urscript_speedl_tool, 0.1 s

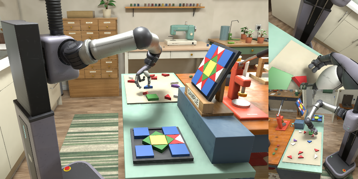R 53 404 1115, 20 94 -27, -97 23 10, 35, tips 13 15 104, 20 63 105, 5 63 106, -8 34 55. Base. Camera 1269, 0 36 93, 100 0 0

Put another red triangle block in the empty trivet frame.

speedl(in_tool([-0.015, 0.014, 0.042, 0.12, 0.09, -0.01]), a=5)
rq_move(142)
set_thumb([0.000, 0.000, 0.000])
set_index([0.000, 0.000, 0.000])
set_middle([0.000, 0.000, 0.000])
set_ring([0.000, 0.000, 0.000])
set_base([0.000, 0.000, 0.00])
